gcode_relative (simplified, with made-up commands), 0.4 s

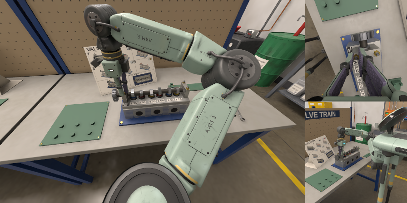R 606 81 174, 0 0 -100, 98 -20 0, 12. Base. Head -7 45. Camera 237 -10 460, 70 -9 -70, -12 -99 0

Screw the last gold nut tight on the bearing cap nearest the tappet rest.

G91 G1 X1.7 Y-0.3 Z-0.2 A0.1 B0.2 C-45.8 S0.0
